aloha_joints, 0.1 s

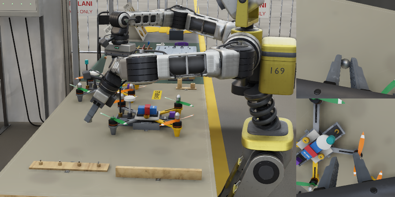R joints 101 21 -94 76 -80 92 -21, 510 -82 187, 0 0 -100, 97 -23 0, 30. L joints 91 38 -103 102 -124 69 79, 549 159 88, 53 6 -85, 11 -99 0, 18. Torso joints 421. Base. Camera -35 1641 619, 23 -93 -28, -97 -25 0
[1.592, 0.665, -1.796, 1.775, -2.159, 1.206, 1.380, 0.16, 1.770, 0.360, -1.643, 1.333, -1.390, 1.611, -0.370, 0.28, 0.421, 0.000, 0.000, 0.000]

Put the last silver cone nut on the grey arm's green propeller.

[1.633, 0.591, -1.788, 1.902, -2.151, 1.332, 1.545, 0.00, 1.761, 0.388, -1.656, 1.339, -1.401, 1.599, -0.839, 0.31, 0.417, 0.000, 0.000, 0.000]
